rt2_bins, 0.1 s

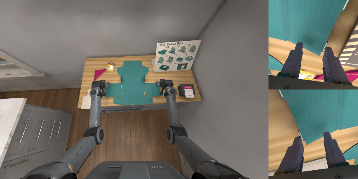R 602 -248 42, 44 8 -89, 0 100 9, 38. L 596 276 42, 44 -6 -90, -2 100 -8, 38. Base. Head 0 69. Camera 216 0 876, 36 0 -93, 0 -100 0

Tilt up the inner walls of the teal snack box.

0 128 133 135 128 128 128 159 128 123 135 128 128 128 160 128 128 128 128 128
